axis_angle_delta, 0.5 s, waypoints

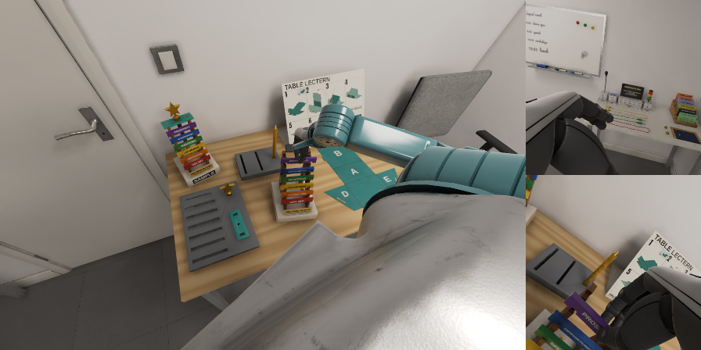R 340 -427 1030, 0 0 -100, 82 -58 0, 3, tips 15 37 124, 21 56 125, 4 55 126. L 381 484 1344, 75 14 -64, 15 -99 -4, 96, tips 15 12 123, 21 -106 124, 4 -106 125. Base. Head -42 51. Camera 90 -51 1479, 47 -42 -77, -67 -75 0

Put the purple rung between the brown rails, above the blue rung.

right position: 0.4 -0.4 -0.5; rotation: -0.42 -0.57 0.70 3.1; gripper: 0.0; thumb: 0.1 1.1 -0.4; index: 0.0 -0.6 -0.2; middle: 0.0 -0.6 -0.3
left position: 0.0 0.0 0.0
